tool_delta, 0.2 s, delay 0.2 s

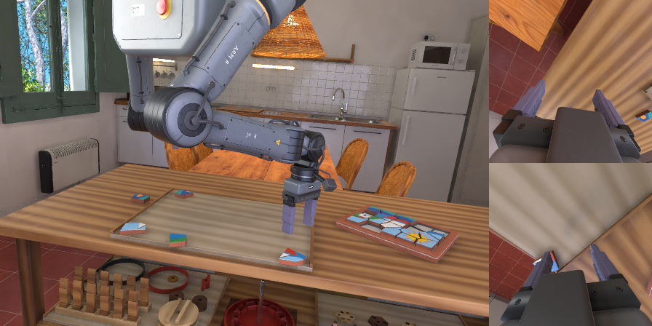R 165 349 828, 0 100 0, 73 0 68, 75. L -284 290 1484, 0 100 0, 26 0 -97, 94. Base. Camera 423, 2 23 97, 100 -7 0

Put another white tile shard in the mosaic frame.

R509488500501501495500 L500500500 B500500500
